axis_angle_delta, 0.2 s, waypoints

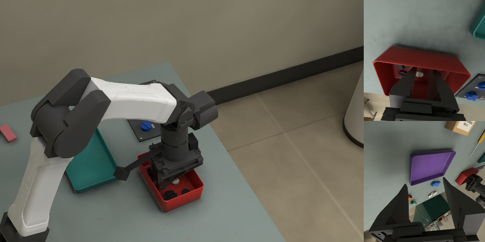R 231 -64 91, 26 53 -81, -35 83 44, 75. L 394 371 19, 9 0 -100, -2 100 0, 24. Camera 38 -350 1120, 33 59 -74, 90 -42 6

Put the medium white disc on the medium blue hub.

left position: 0.2 0.1 0.9; rotation: 0.19 -0.92 -0.36 1.6; gripper: 2.0
